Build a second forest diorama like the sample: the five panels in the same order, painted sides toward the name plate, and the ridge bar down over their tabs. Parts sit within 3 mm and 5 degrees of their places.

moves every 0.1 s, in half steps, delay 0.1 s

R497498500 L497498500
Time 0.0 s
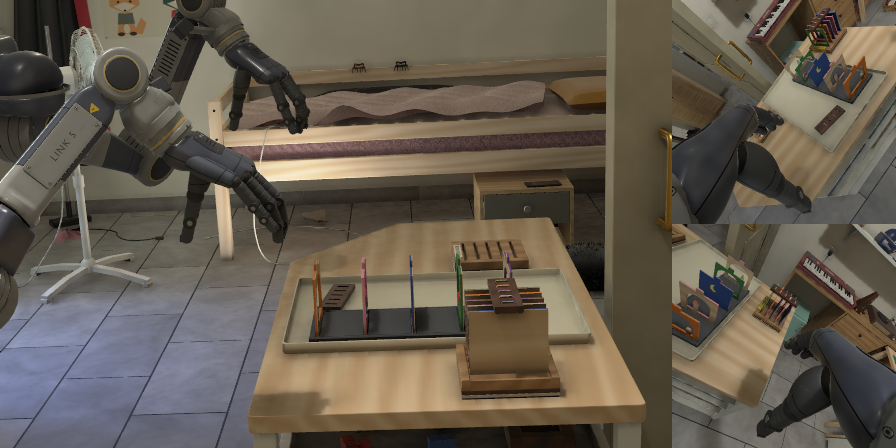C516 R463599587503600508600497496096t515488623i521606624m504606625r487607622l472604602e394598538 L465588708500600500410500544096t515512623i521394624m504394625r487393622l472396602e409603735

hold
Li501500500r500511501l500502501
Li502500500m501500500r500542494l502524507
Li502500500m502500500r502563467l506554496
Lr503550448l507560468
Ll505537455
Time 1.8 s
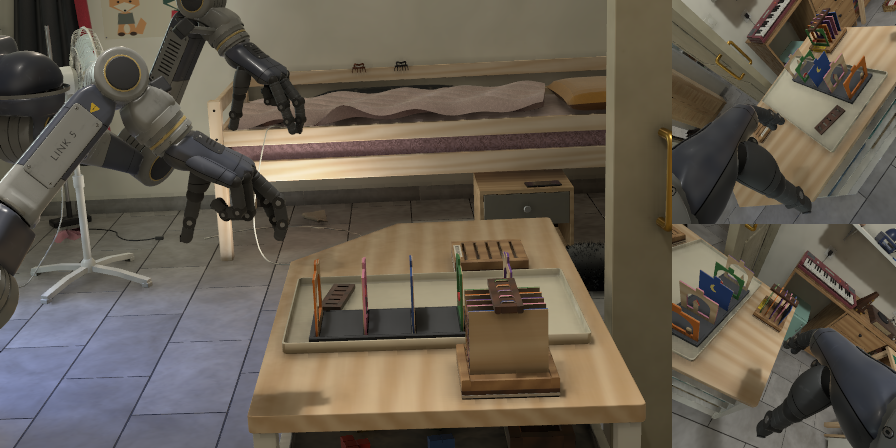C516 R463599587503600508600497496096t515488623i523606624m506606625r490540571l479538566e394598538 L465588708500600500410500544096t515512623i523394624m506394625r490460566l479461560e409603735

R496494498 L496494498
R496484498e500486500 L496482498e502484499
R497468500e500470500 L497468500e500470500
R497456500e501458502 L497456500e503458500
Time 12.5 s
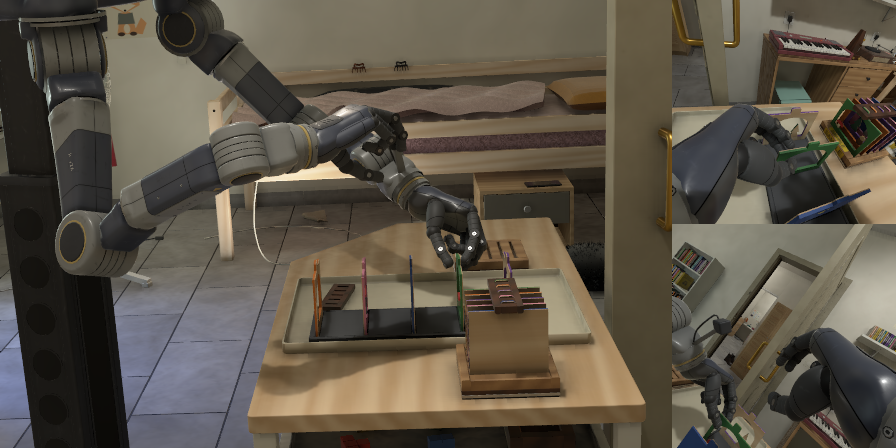C516 R513589632565564541555423534036t515521624i523572625m506572625r490541566l478539560e408614632 L539632650498566425400500503006t515464625i524442625m506444626r490460566l479461560e481604762

Lt500495500i500505500m500506500
Li500505500m500501500
Lt500497499i500501500m500502499
Lt500492497i499502498m499504497r500500498l500500498
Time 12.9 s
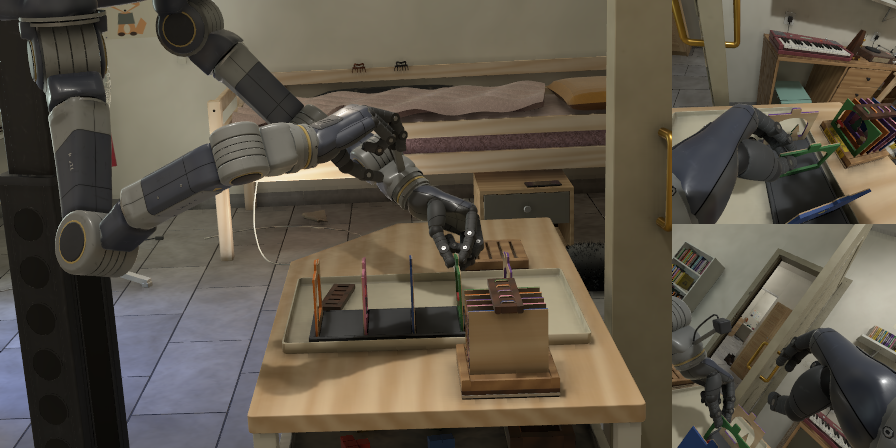C516 R513588632565564541555423534036t515521624i523572625m506572625r490541566l478539560e408614632 L539632650498566425400500503001t515462625i524446626m507446626r490460566l479461560e481604762

Lt500490496i499503498m499506497r500500497l501500497
Lr500500497
Li499504499r500500497l501499497
L498496501t501491497r500500497
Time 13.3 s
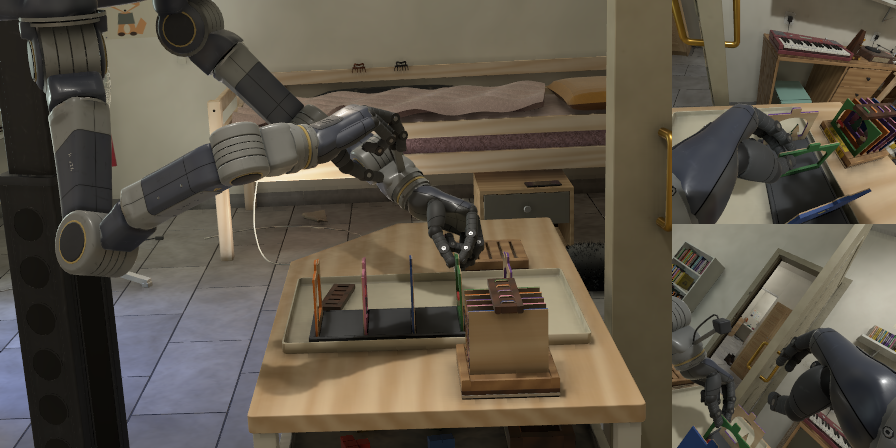C516 R513589632565564541555423534036t515521624i523572625m506572625r490541566l478539560e408614632 L539632650498566425400500503000t515461624i524446625m506446626r490460563l479461557e481604762

L498482501r500500497l500500498e510490500
L497466502r500500497l500500498e514486504
L500452516
L503448536r500499497l500499498
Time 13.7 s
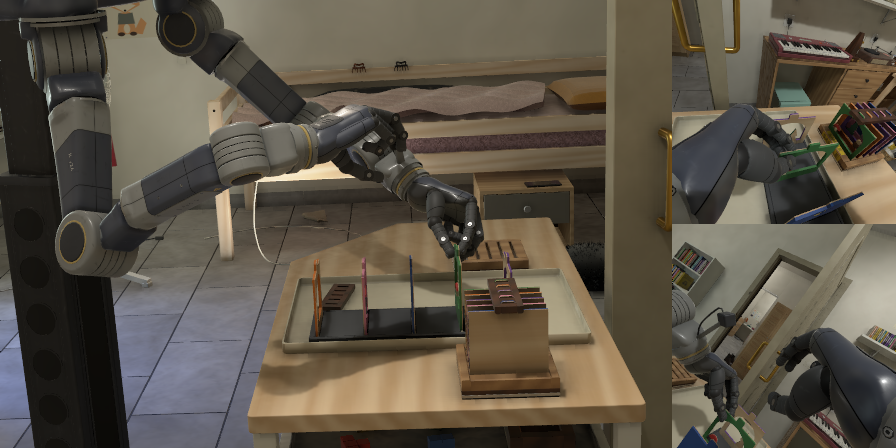C516 R513589632565564541555423534036t515521624i523572625m506572625r490541566l478539560e408614632 L538627650498566425400500503000t515461624i524446625m506446625r490460560l479460554e483602762

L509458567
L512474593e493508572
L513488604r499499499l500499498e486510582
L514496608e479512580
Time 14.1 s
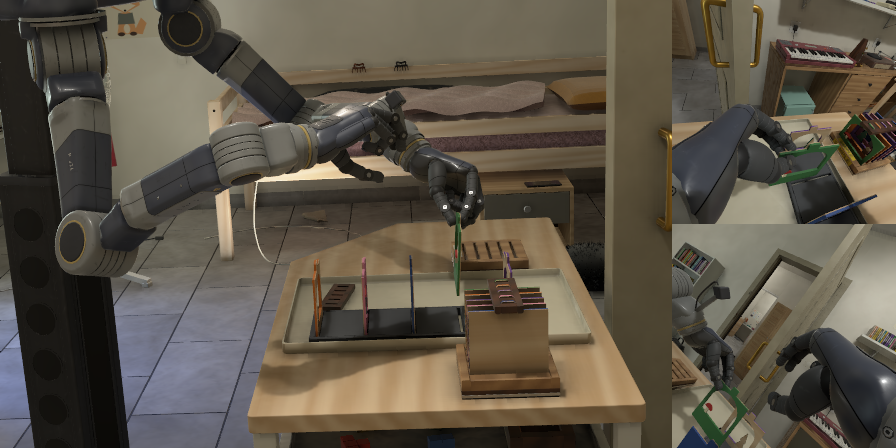C516 R513588632565564541555423534036t515521624i523572625m506572625r490541566l478539560e408614632 L541619669498566425400501503000t515461624i524446625m506447625r490459557l478459552e482604778

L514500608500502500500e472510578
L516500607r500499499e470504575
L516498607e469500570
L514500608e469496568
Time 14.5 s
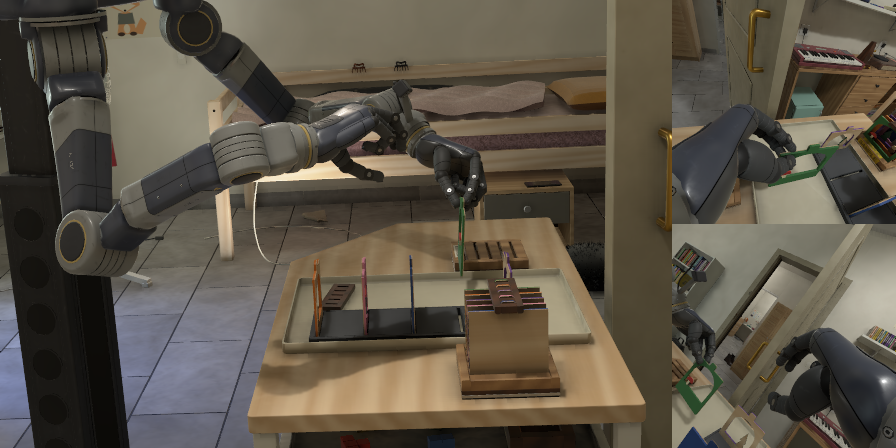C516 R513588632565564541555423534036t515521624i523572625m506572625r490541566l478539560e408613632 L545619690498566425400501503000t516458623i523448625m506448625r490458556l478459551e477605791

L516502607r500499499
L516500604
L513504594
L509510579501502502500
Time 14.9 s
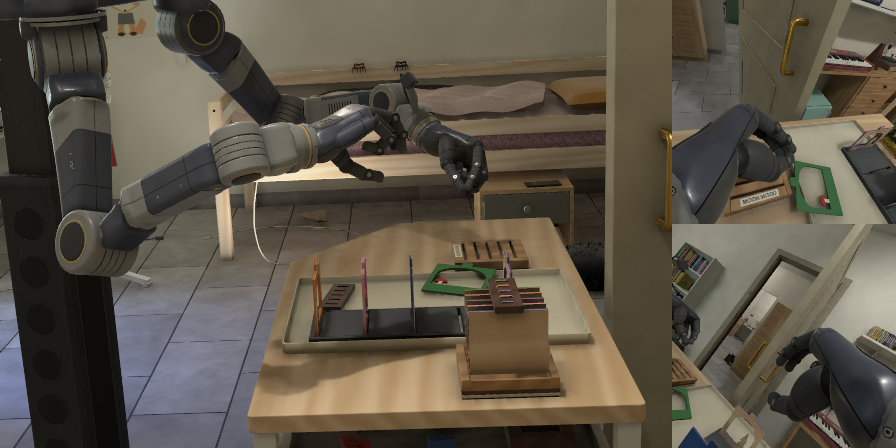C516 R513588633565564541555423534036t515521624i523572625m506572625r490541566l478539560e408614632 L549620716498566425400501504000t516457623i523448625m506449624r490457556l478459551e466605807

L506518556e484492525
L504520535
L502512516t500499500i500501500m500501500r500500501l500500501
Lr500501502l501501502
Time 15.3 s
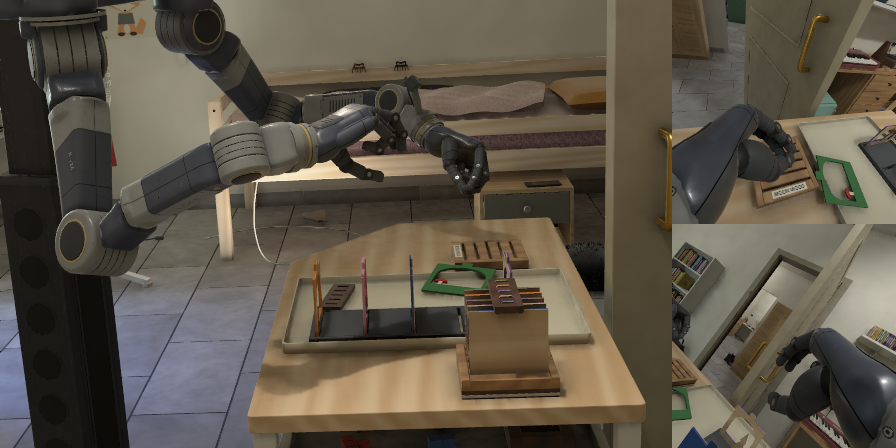C516 R513588633565564541555423534036t515521624i523572625m506572625r490541566l478539560e408613632 L550623725497566425400500504000t516457623i523447625m506449624r490457556l478459551e463604811

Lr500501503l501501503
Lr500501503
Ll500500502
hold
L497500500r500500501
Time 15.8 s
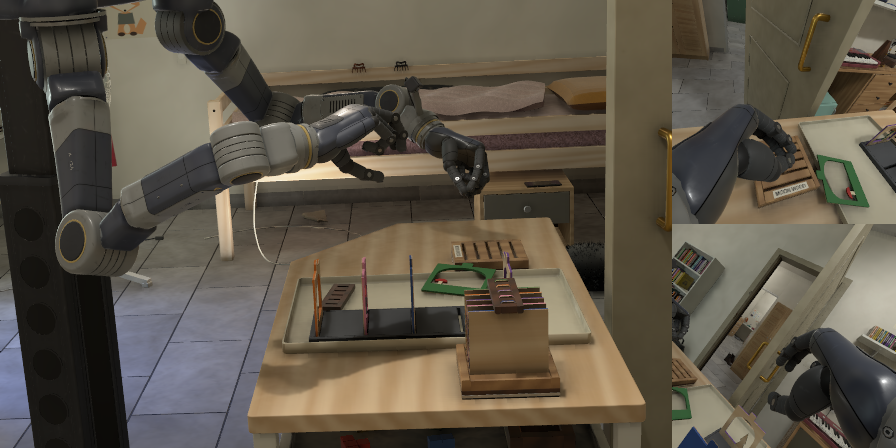C516 R513588633565564541555423534036t515521624i523572625m506572625r490541566l478539560e408613632 L550623724497566425400500504000t515458624i523448625m506449625r490458560l478459554e463604811

hold
hold
L497498500
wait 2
Lt500499500i500498500
Lt499511503i501486503m499506493
Lt499527504i498468504m499513475r500501502l501501501
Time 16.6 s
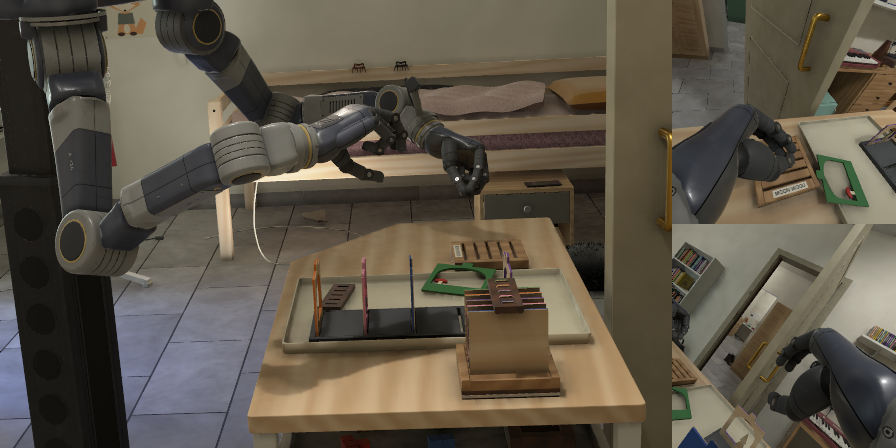C516 R513588633565564541555423534036t515521624i523572625m506572625r490541566l478539560e408613632 L550623724497566425400500504000t515460625i524443626m505451623r490458560l478459554e463604811

Lt498542501i496460501m499510459r500500502l500500502
Lt501539498i493465496m501501463r500499503l500500502
Lt501529495i494478494r500500502l500500502
Li495489496r500500502
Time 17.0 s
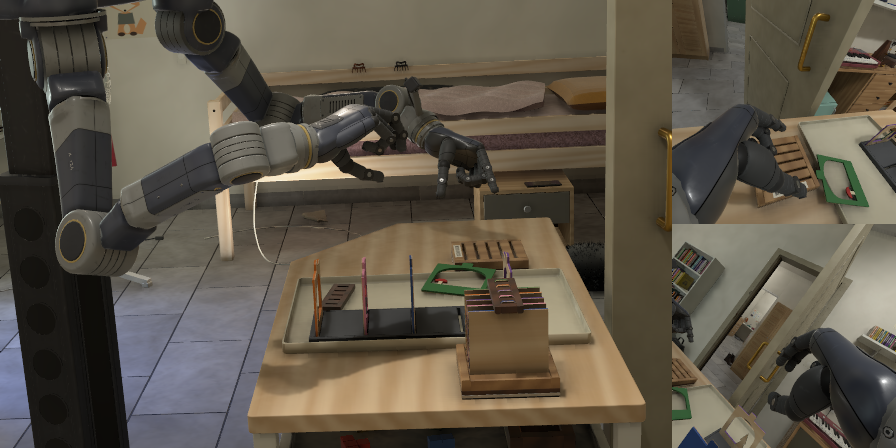C516 R513588633565564541555423534036t515521624i523572625m506572625r490541566l478539560e408613632 L550623724497566425400500504057t515502626i519401626m505460580r490458563l478460557e463604811

Lm500498497l500500502
Lm500498497r500501502
Ll500500501
hold
Ll501501501
hold
L497488500t500487502i500507501
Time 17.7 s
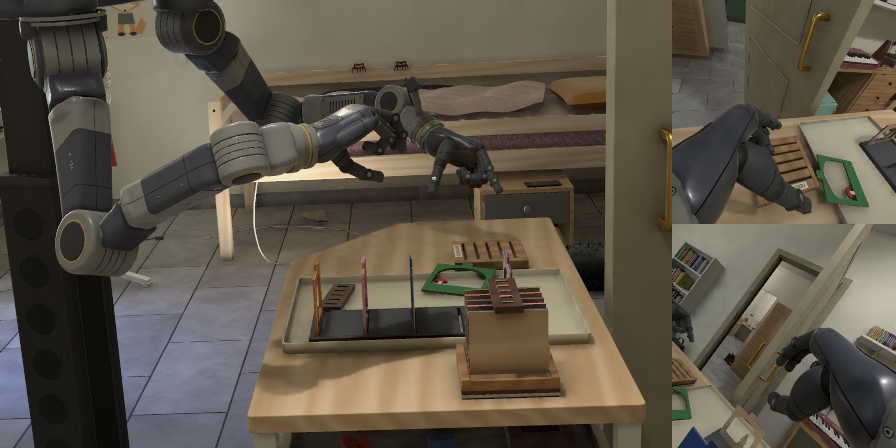C516 R513588633565564541555423534036t515521624i523572625m506572625r490541566l478539560e408613632 L550623724497566425400500504070t515512623i515398625m506456574r490460566l478460559e463604811

L496466498t500483500i500512500
L494454487504502499500t500485497i500509500
L494460464514506499500t500489491i500505497
L495474448523510500500t501488484i500508487e566456486
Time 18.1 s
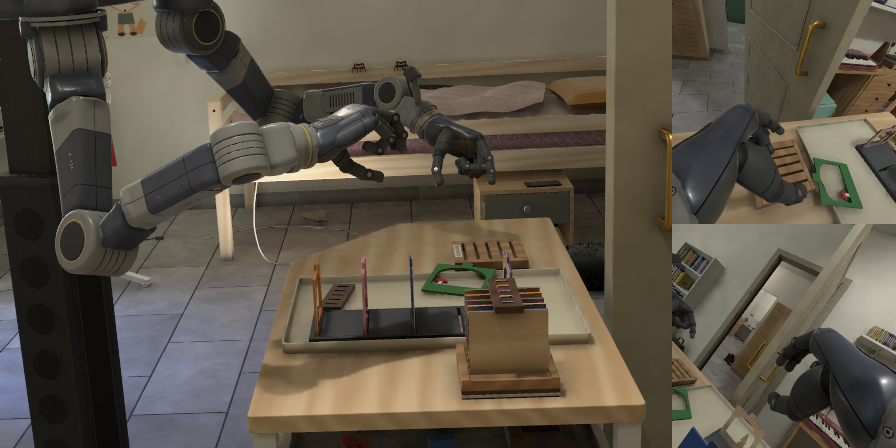C516 R513588633565564541555423534036t515521624i523572625m506572625r490541566l478539560e408613632 L549617722496568427400500505047t515495622i515410626m506456574r490460566l479461560e469601811

L495490445528512500500t501489486i501511482e571450480
L497502451532512498500t501489491i501509485e565454472
L495508455533512497500t500490497i501509494e558458464
L495514458532512495500t500495499i501509499e552462459
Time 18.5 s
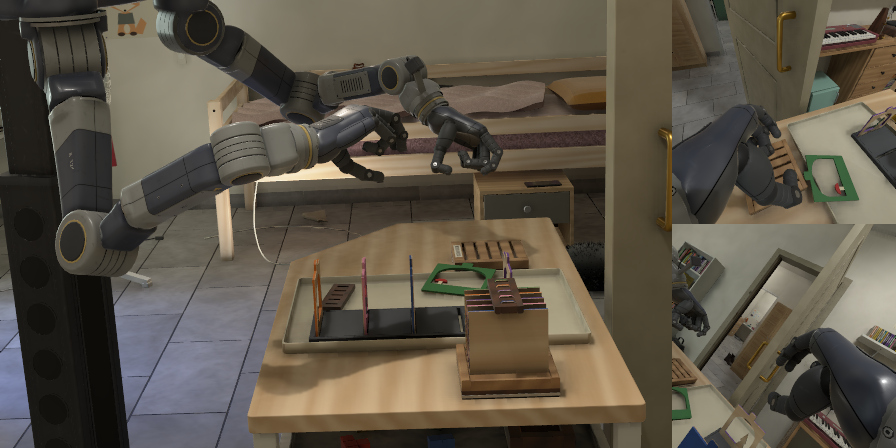C516 R513589632565564541555423534036t515521624i523572625m506572625r490541566l478539560e408614632 L549616711491583445401498514026t517480607i516423608m506456574r490460566l479461560e483590805

L495520461532512495500i501505500e547464456
L494528467532512495500i500504500e541468455
L496532472531512494500i500502500
L497536477531512494500t500498500
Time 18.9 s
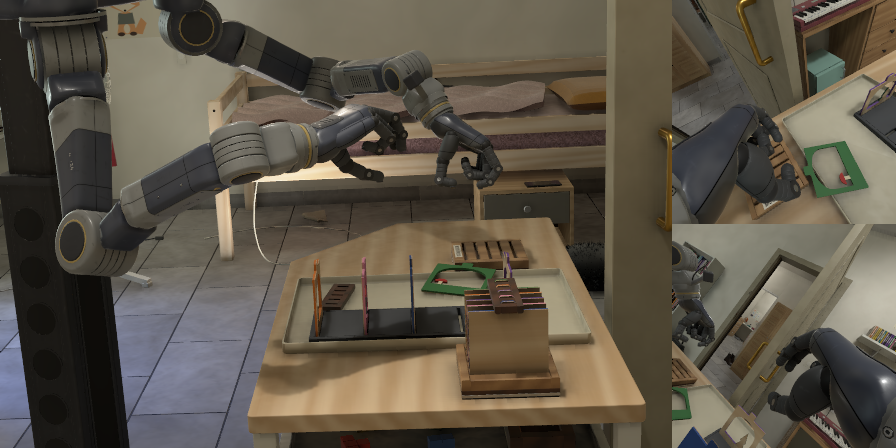C516 R513588633565564541555423534036t515521624i523572625m506572625r490541566l478539560e408614632 L548621704489593465403497522019t517477606i517430608m506456574r490460566l479461560e490585797

L495538481531512494500i500504498m500500499l500500499
L496538485531512494500i500500499m501500500l499500500
L497538490528512493500i500499500m501500500l500500501
L498538494522508493500m500500501l500500501
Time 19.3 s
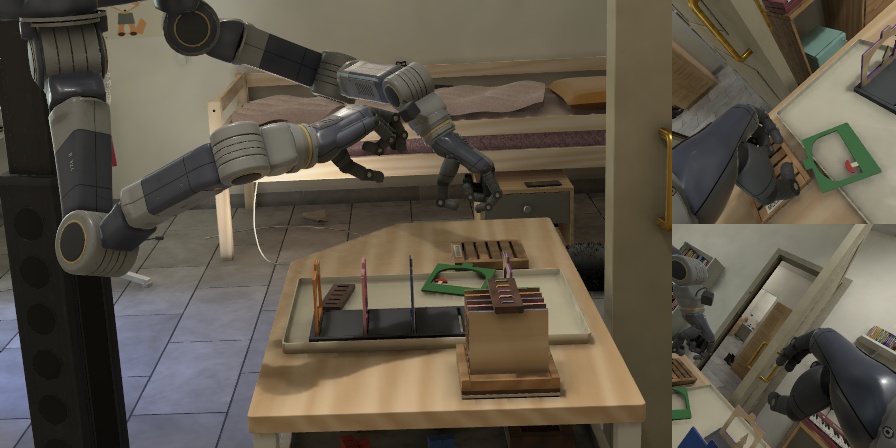C516 R513588632565564541555423534036t515521624i523572625m506572625r490541566l478539560e408614632 L548630700492599489405495531015t517475606i517433607m506456574r490460566l479461559e496581787

L498536497513506494500l501500500e505498478
L496528498508504497500
L496514501
hold
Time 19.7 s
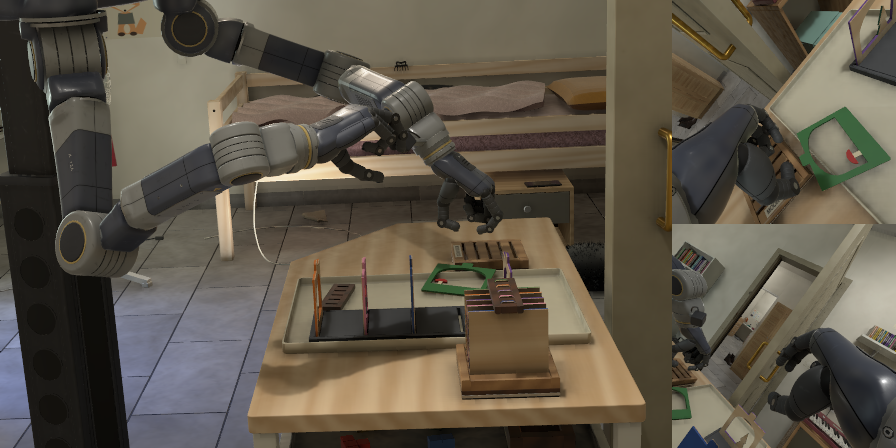C516 R513589632565564541555423534036t515521624i523572625m506572625r490541566l478539560e408614632 L548638700495600502406495535016t517475606i517431607m506456575r490460566l479461560e497581782

hold
L498498501
L498512501
L498540501
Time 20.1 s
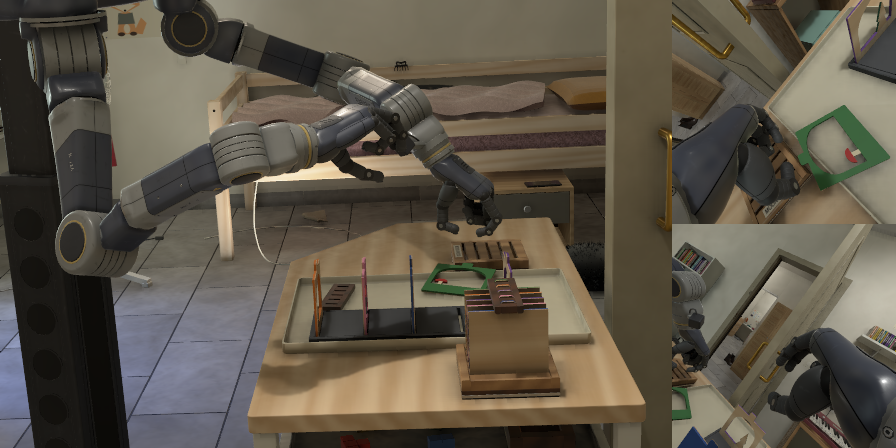C516 R513588632565564541555423534036t515521624i523572625m506572625r490541566l478539560e408614632 L548639700496600502406495535016t517475606i517431607m506456575r490460566l479461560e497581782

L497554502
L497548502499498498500
L497536502
L497526502e498504497
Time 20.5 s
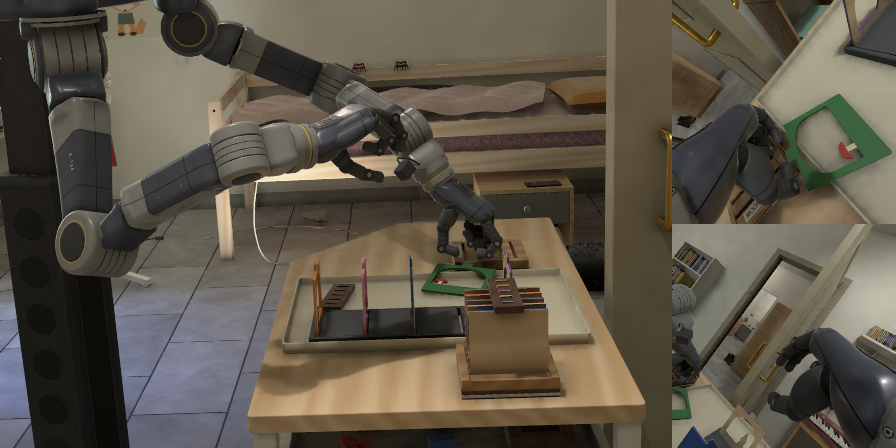C516 R513589632565564541555423534036t515521624i523572625m506572625r490541566l478539560e408614632 L547650700496600502406495534016t517475606i517431607m506456575r490460566l479461560e494587781

L497514502e500500497
L498506501
hold
L500506503t501501502
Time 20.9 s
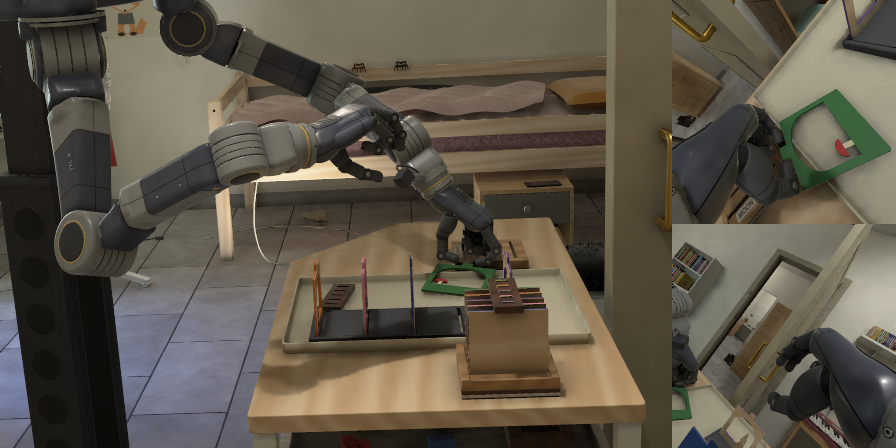C516 R513588632565564541555423534036t515521624i523572625m506572625r490541566l478539560e408614632 L547652700496600502406496534015t516474605i517431607m506456575r490460566l479461560e494586781

hold
Lt501496501i500505500
Lt501496501
Li501505500
Li501505500
Lt501497501i501505500
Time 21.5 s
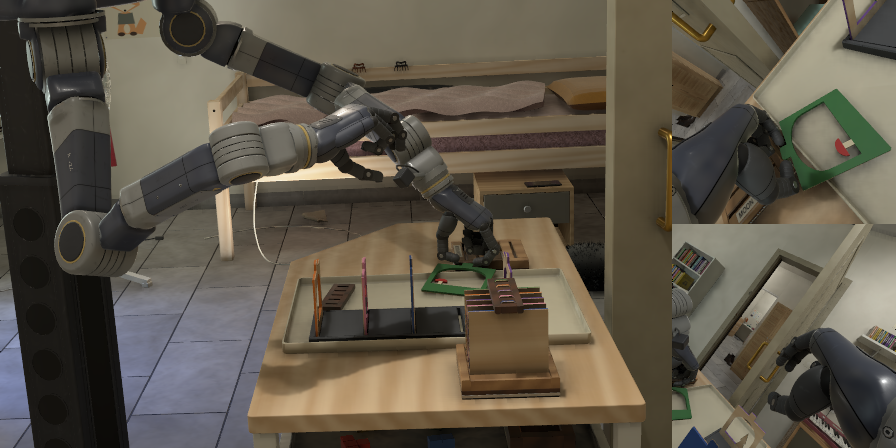C516 R513588633565564541555423534036t515521624i523572625m506572625r490541566l478539560e409614632 L547651700496600502406496534011t517473605i518436608m506456575r490460566l479461560e494586781

Lt501497501i500505500
Lt501496501i500505500
Li500505500
Lt501496501i501505500
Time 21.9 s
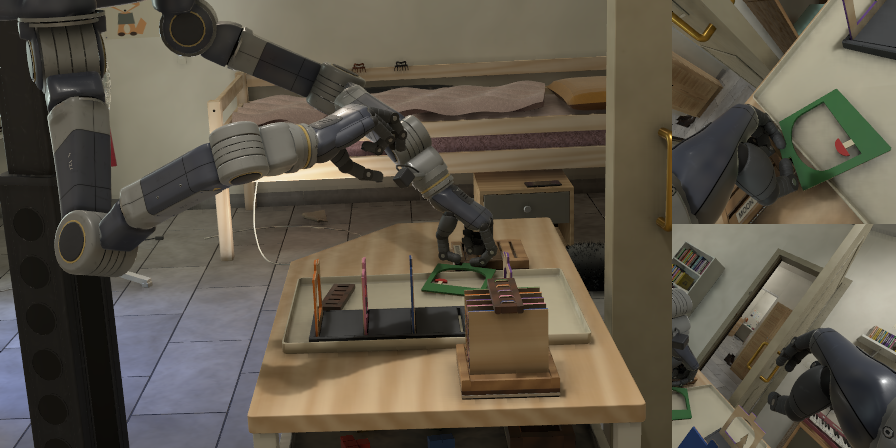C516 R513588632565564541555423534036t515521624i523572625m506572625r490541566l478539560e409614631 L547652700496600501406496534004t518469606i518443608m506456575r490460566l479461560e494587781

Lt499496501i500505500
Li500504500
Lt499496500i500503500
Lt499496500
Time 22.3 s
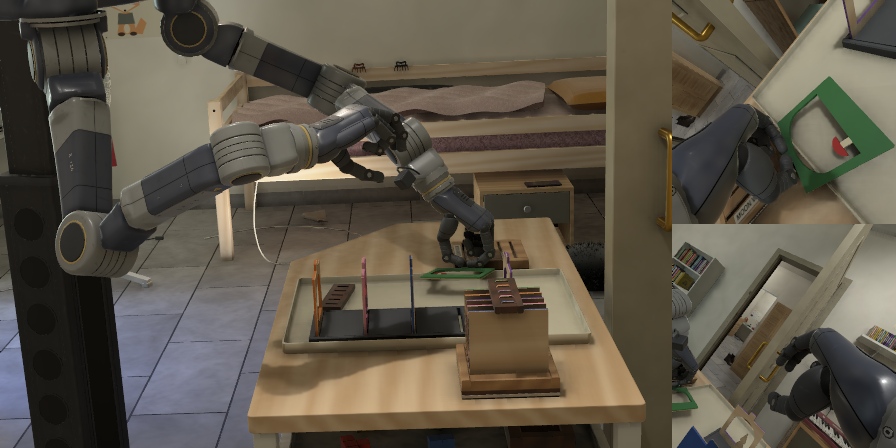C516 R513588632565564541555423534036t515521624i523572625m506572625r490541566l478539560e408614632 L547652700496600501406496534000t518465607i519448608m506456575r490460566l479461560e494587781

Lt499496500i500501500
Lt499496500
Lt499495500
Lt499499499i500501499
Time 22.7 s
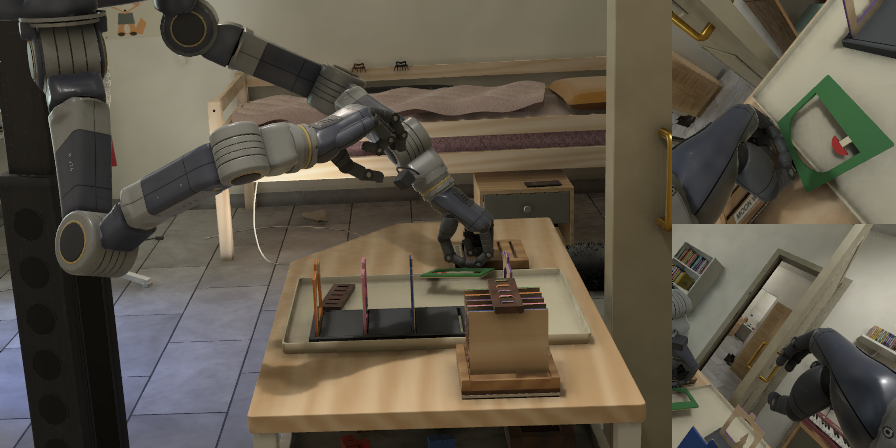C516 R513588632565564541555423534036t515521624i523572625m506572625r490541566l478539560e408614632 L547652700496600502406496534000t518461607i519449608m506456575r490460566l479461560e494587781

Lt500497498i501504498m500500498r500500499l500500498
Lt500497497m500500497r500500497l500500497
Lt500498499i501503499m500500497
Lm500500497r500500497l500500497
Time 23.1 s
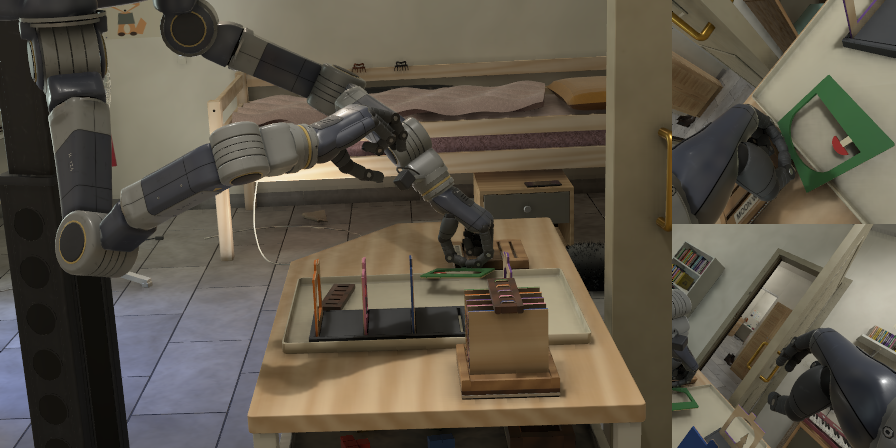C516 R513589632565564541555423534036t515521624i523572625m506572625r490541566l478539560e408614632 L547652700496600502406496534000t518460606i520449608m506456573r490460565l479461558e494587781

Lt500500499i500500499l500500499
Lt499506500i499493500m500500501r500500501l500500501
Lt499512501i498485500m500500503l500500503
Lt499513502i498484501m500500504r500500502
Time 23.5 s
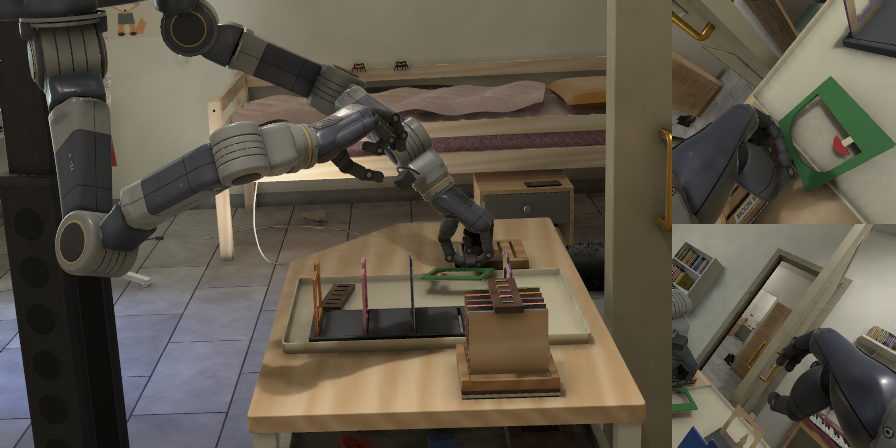C516 R513588632565564541555423534036t515521624i523572625m506572625r490541566l478539560e408614632 L547652700496600502406496534000t518463605i519445607m506456571r491460563l479461557e494587781

Lt499512502i498487500m500500502r500500502
Lt499511502i499495500m500500501r500500502l500500501
Lt498509501
Li500501500
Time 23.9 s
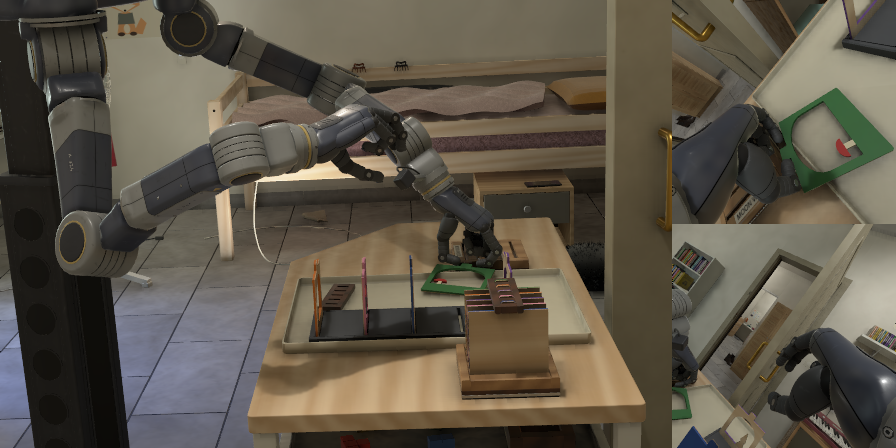C516 R513589632565564541555423534036t515521624i523572625m506572625r490541566l478539560e408614632 L547652700496600501406496534015t519473606i517431607m506456574r491460565l479461559e494587781

L498492504t497504500
L500474503t497502500
L501456502t498500499
L500448500t500497500
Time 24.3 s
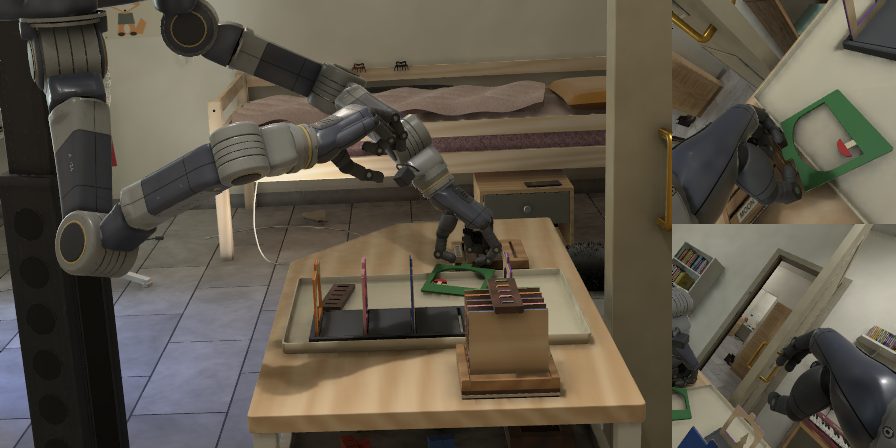C516 R513589632565564541555423534036t515521624i523572625m506572625r490541566l478539560e408614632 L547648700496600502406496534021t516479606i517431607m506457574r491460566l478461559e495585782

L500452500t501496500
L501462502t501496500e508480501
L498476501e507482502
hold
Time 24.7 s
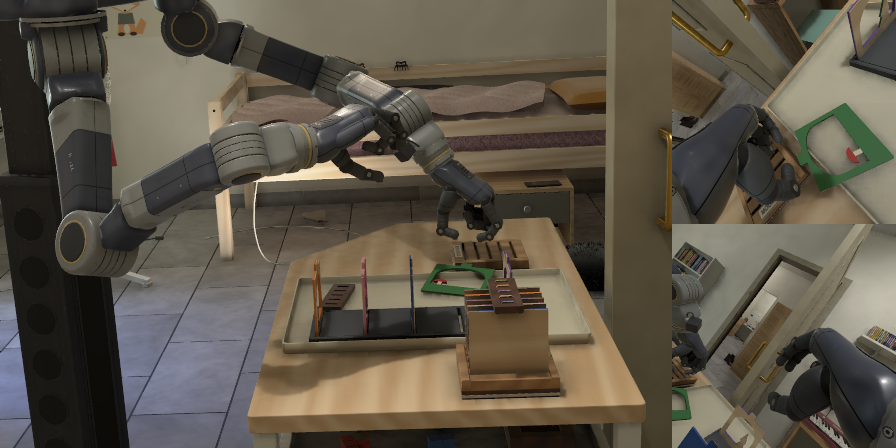C516 R513588632565564541555423534036t515521624i523572625m506572625r490541566l478539560e408614632 L548640700496600501406496534017t517476606i517431607m506457574r491460566l478461559e496582782

hold
hold
L496526501498500501500
L494554499
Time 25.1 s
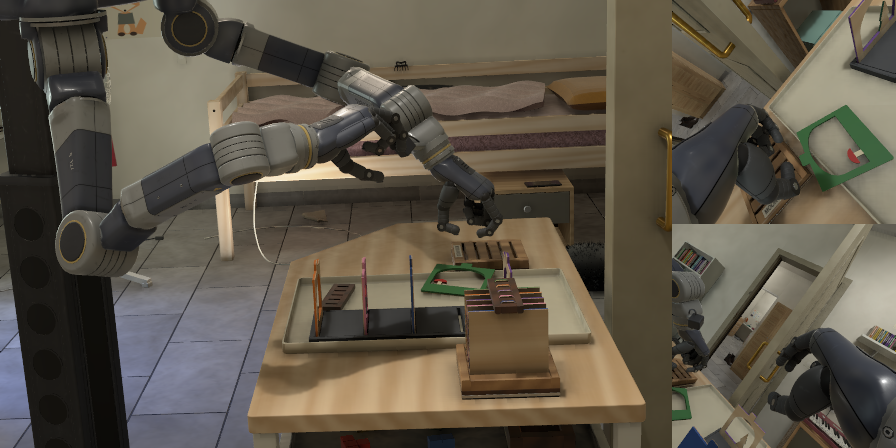C516 R513588632565564541555423534036t515521624i523572625m506572625r490541566l478539560e408614632 L548641700495600501406495534016t517475606i517431607m506457574r491460566l478461559e496582782

L494554499
L496540501499498498500
L497528502
L497520502
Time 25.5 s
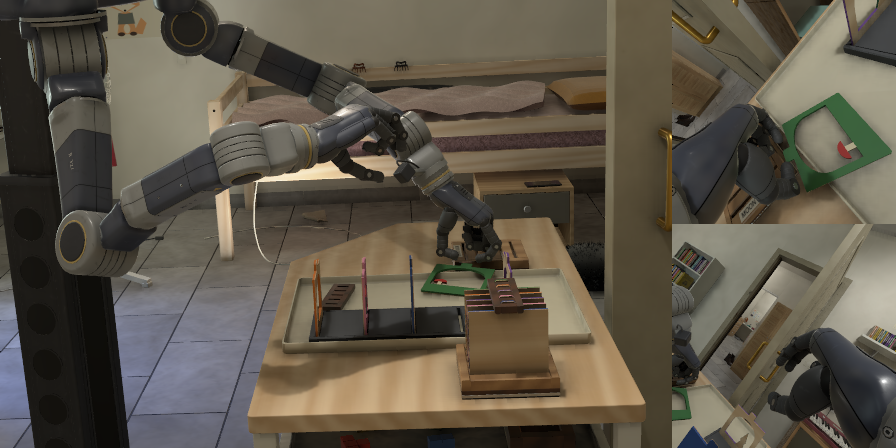C516 R513589632565564541555423534036t515521624i523572625m506572625r490541566l478539560e408614632 L547650700496600500406496533016t517475606i517431607m506457574r491460566l478461559e494586781

L497510502
hold
hold
Lt500498501i500504500
Li500505500
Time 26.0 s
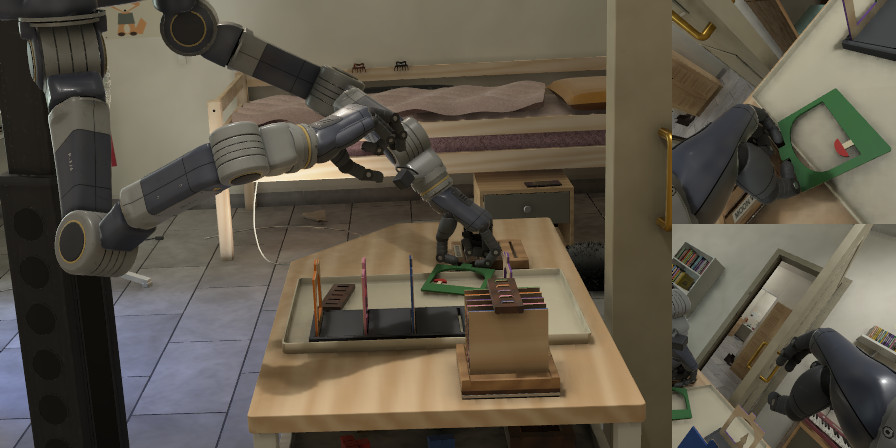C516 R513588632565564541555423534036t515521624i523572625m506572625r490541566l478539560e408614632 L547652699496600500406496533015t517474606i517431607m506457574r491460566l478461559e493588781

Lt500497501
Lt500497500i501505500
Lt500497500i501505500
Lt499497500
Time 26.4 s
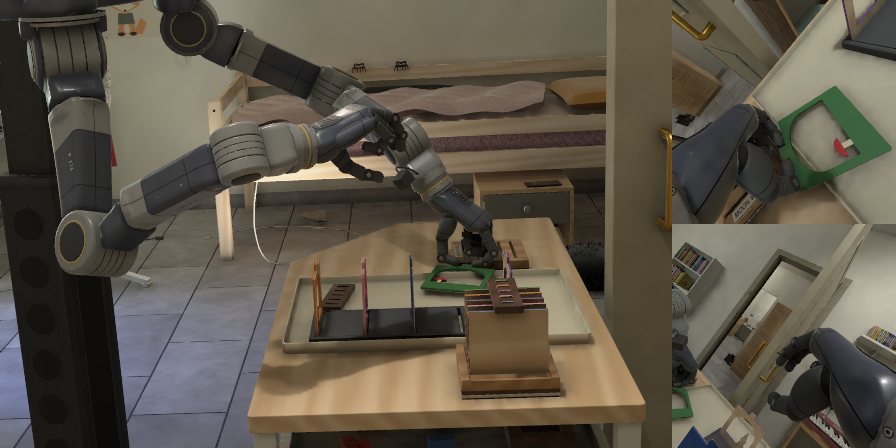C516 R513588632565564541555423534036t515521624i523572625m506572625r490541566l478539560e408614632 L547652699496600500406496533009t518471606i518438608m506457574r491460566l478461559e493588781

Lt499497500i500505500
Lt499497500i500505500
Lt499500499i500501499
Lt500497499i501504498m500500498r500500499l501500499
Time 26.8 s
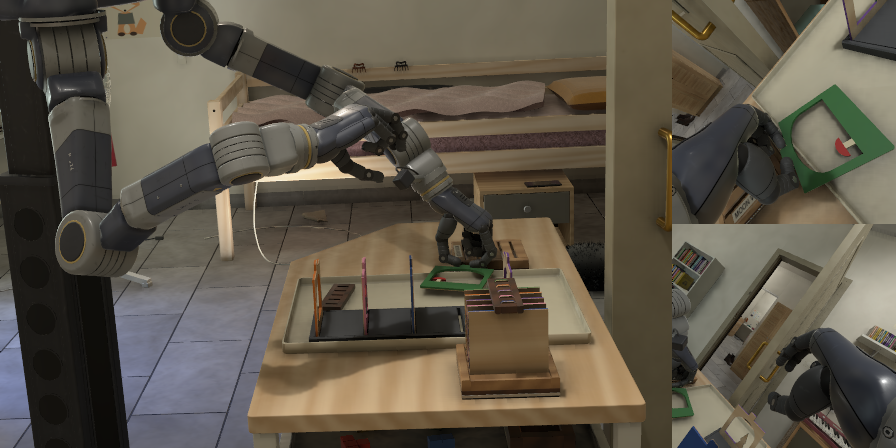C516 R513588632565564541555423534036t515521624i523572625m506572625r490541566l478539560e408614632 L547652699496600500406496533005t518469607i518441609m506457574r491460566l478461559e493588781

Lt500496499i501504498m500500497r500500497l501500497
Lm500500497
Li500502500m500500497r500500497l500500497
Lt499500500m500500497r500500497
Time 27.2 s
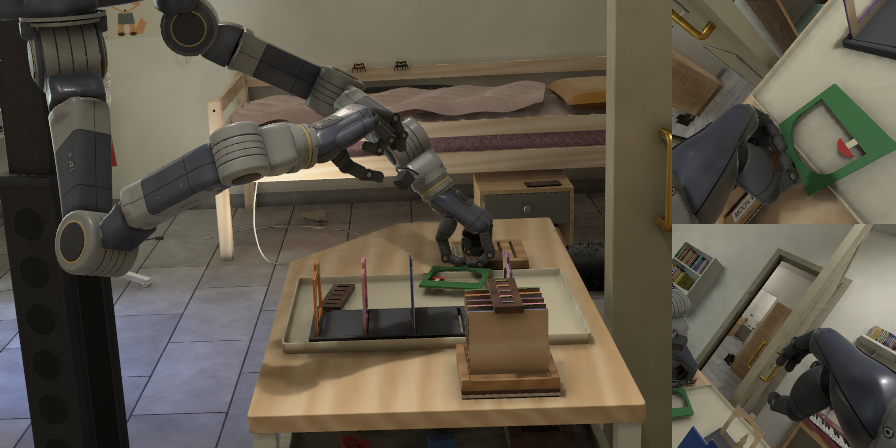C516 R513588632565564541555423534036t515521624i523572625m506572625r490541566l478539560e408614632 L547652700496600501406496533000t519464605i519446606m506457571r491460563l479461557e493588781

Lm500500497r499499498l500499498
Lt499499500i500501500
hold
Lt500498500i500501500r500499499
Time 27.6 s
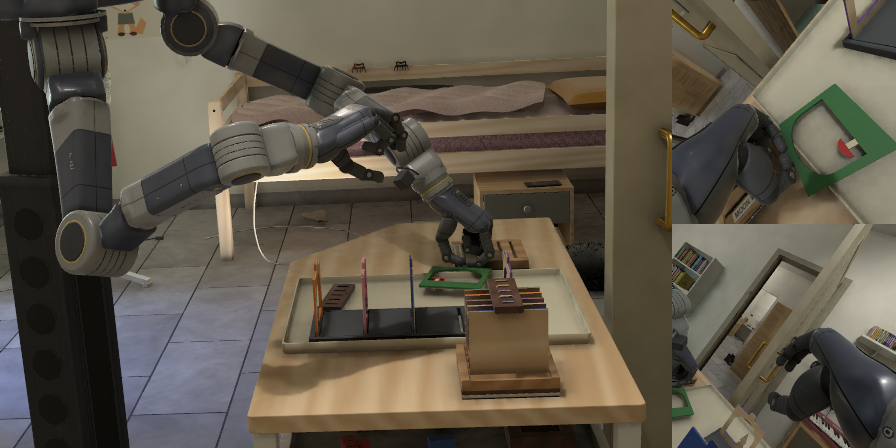C516 R513588632565564541555423534036t515521624i523572625m506572625r490541566l478539560e408614632 L547652700496600500406496533000t518464605i519447606m507456568r490459560l479460554e493588781

Lr500499500
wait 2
Lt500501501i500499501m500500501l500500501
Lt500505502i499493502m500500502r500500502l500500502
Lt499510501i498486501r500501505l500501504
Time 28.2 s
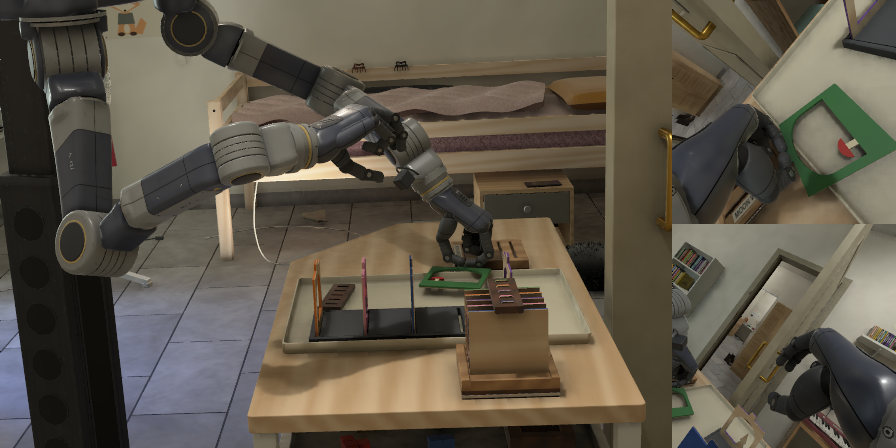C516 R513588632565564541555423534036t515521624i523572625m506572625r490541566l478539560e408614632 L547652700496600500406496533000t518463605i519447607m507457568r490458560l478460555e493588781

Lt499510501i498486501m500500502
Lt499511502m500500502r500501503l501501503
Lt499508501m500500505
Lt499507501r500500501
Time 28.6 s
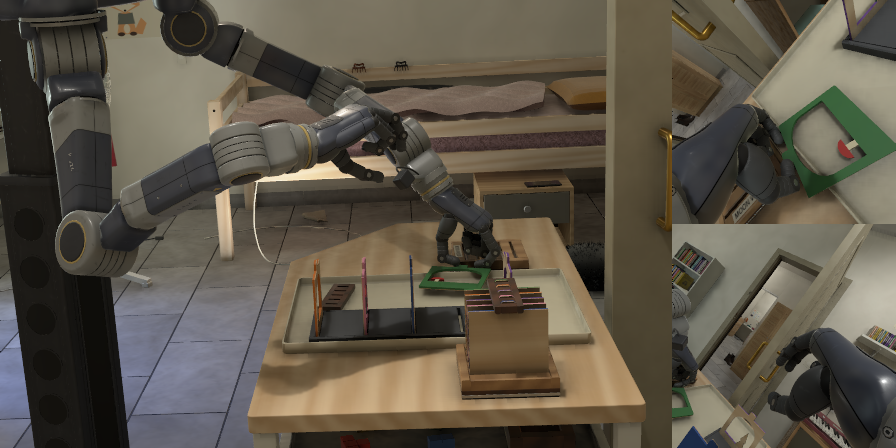C516 R513589632565564541555423534036t515521624i523572625m506572625r490541566l478539560e408614632 L547652699496600500406496533014t518473606i517432608m507457571r490460565l479461559e493588781

Lt498505500
L500490503t498502500
L500472500e508484501
L500456500t499498500e511476504
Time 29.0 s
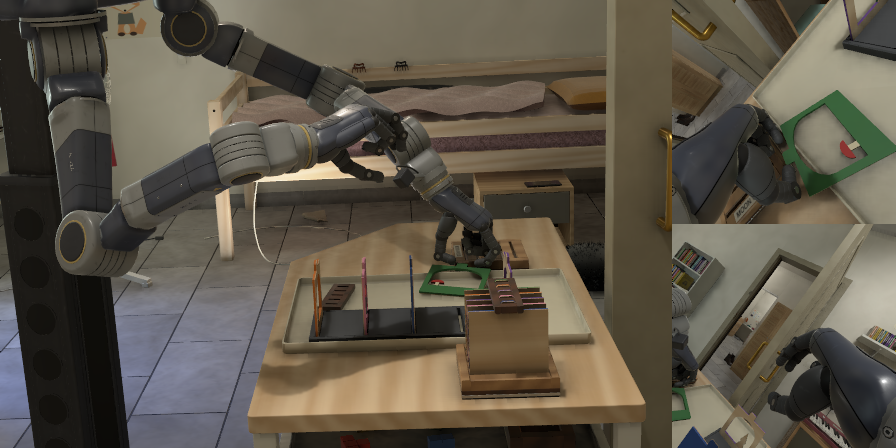C516 R513588632565564541555423534036t515521624i523572625m506572625r490541566l478539560e408614632 L547650700496600500406496533019t516479607i517432608m507457574r490460566l479461560e494586781

L500450503t501497500e511478504
L501452502t501497500e510480503
L501462502
L498476501
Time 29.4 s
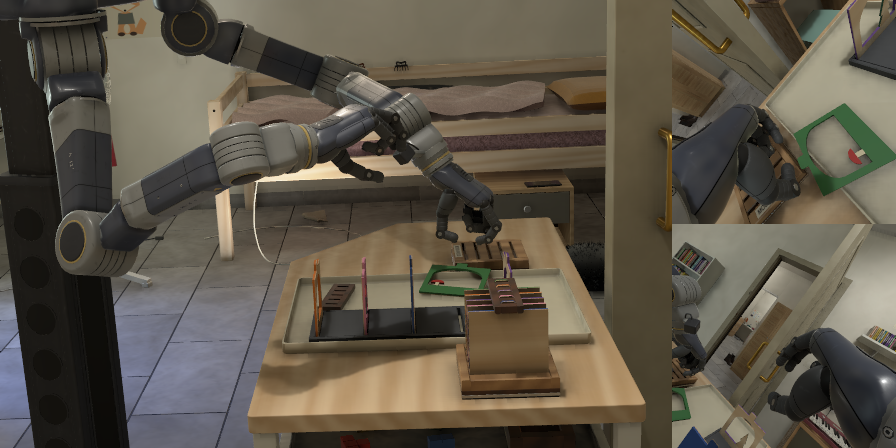C516 R513588632565564541555423534036t515521624i523572625m506572625r490541566l478539560e408614632 L548641700496600500406496533017t517476607i517432608m507457574r490460566l479461560e496583782

L498488501
hold
hold
hold
L488528501500496500500
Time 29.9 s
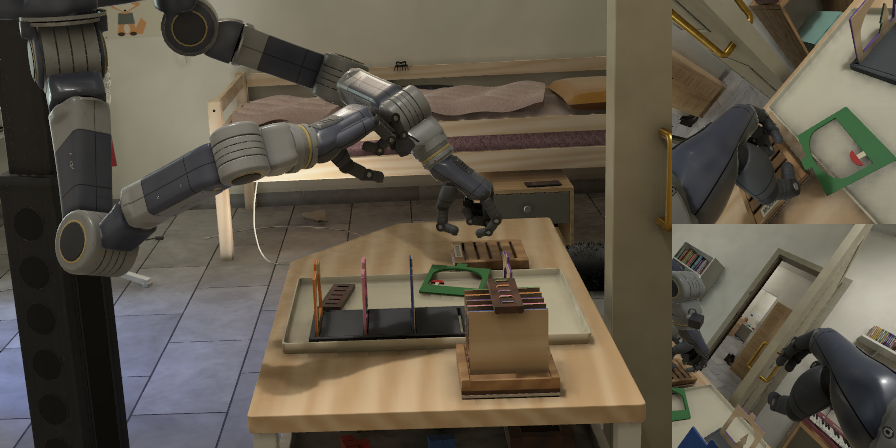C516 R513588632565564541555423534036t515521624i523572625m506572625r490541566l478539560e408613632 L548639700496600500406496533016t517475607i517432608m507457574r490460566l479461560e496581783

L481554502500494500500
L486554501500494497500
L494542502e495514491
L497530502500498500500
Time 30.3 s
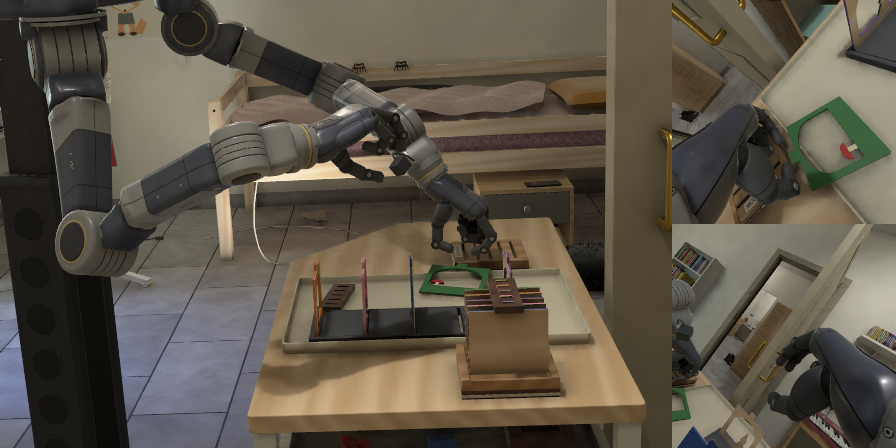C516 R513588632565564541555423534036t515521624i523572625m506572625r490541566l478539560e408613632 L545648700496600500405496530016t517475607i517432608m507457574r490460566l479461560e494586782

L498518501
hold
L497502502
hold
